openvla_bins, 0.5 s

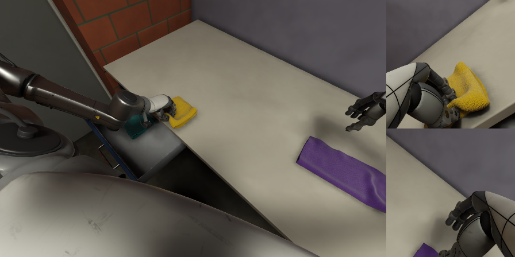R 495 -26 504, -8 47 88, 55 -71 43, 46, tips 14 20 134, 25 82 135, 6 82 135, -11 82 131. L -107 -57 718, 13 41 90, -69 69 -22, 6, tips 17 -41 134, 26 -63 135, 7 -64 135, -11 -59 132. Base. Head 22 58. Camera 1431, 0 -53 -85

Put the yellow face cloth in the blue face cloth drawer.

128 128 128 128 128 128 111 128 128 128 128 128 128 128 128 128 128 128 128 96 156 117 130 130 128 0 128 128 128 128 128 128 128 128 128 128 129 128 128 128 128 128 128
